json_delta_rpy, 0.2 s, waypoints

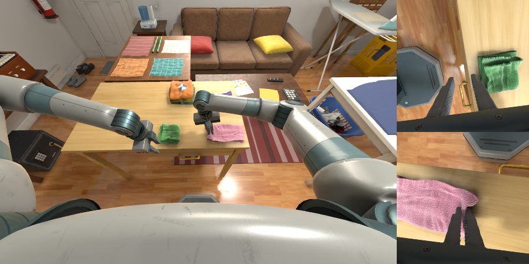R 546 -72 781, 0 -22 -98, -1 98 -22, 8. L 417 209 843, 14 -11 -98, 99 0 14, 39. Base. Head 0 57. Camera 126 2 1444, 54 0 -84, 0 -100 0

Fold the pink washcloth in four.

{"right": {"position": {"x": -0.1, "y": -6.4, "z": 11.3}, "rotation": {"roll": 5.0, "pitch": 0.1, "yaw": 0.0}, "grip": 0.03}, "left": {"position": {"x": -0.3, "y": -0.2, "z": 0.3}}, "head": {"pan": 0.0, "tilt": -0.1}}
